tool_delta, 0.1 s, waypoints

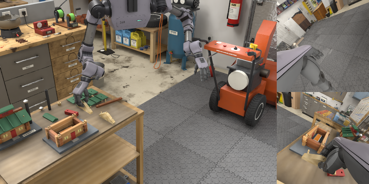R -336 891 1432, 15 98 -15, -69 0 -72, 12, tips 14 33 124, 22 60 125, 5 60 125, -11 40 59, -27 38 55. L 441 906 1836, 0 100 0, -35 0 94, 96, tips 15 12 123, 26 -105 124, 5 -106 125, -16 -106 122, -40 -102 103. Base. Camera 1755, 0 49 87, 100 1 0

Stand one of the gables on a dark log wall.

R525569474500500500489t506538481i498479491m500481490r500501498l500501498 B500500500
